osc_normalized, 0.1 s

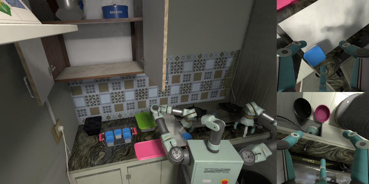R 325 -402 1013, 0 0 -100, 0 100 0, 118, tips 0 -67 147, 58 34 146, -58 34 146. L 403 69 981, 33 8 -94, 91 24 34, 98, tips 0 57 147, 49 -29 147, -50 -29 146. Base. Camera -636 398 1864, 90 6 -43, 4 -100 -4

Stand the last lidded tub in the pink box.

[0.000, 0.000, 0.000, 0.000, 0.000, 0.000, -0.66, 0.000, 0.000, 0.000, 0.000, 0.000, 0.000, 0.000, 0.000, 0.000, -0.001, -0.021, -0.001, 0.000, 0.000, 0.000, -0.39, 0.000, 0.000, 0.000, 0.000, 0.000, 0.000, 0.000, 0.000, 0.000, 0.000, 0.000, 0.000]
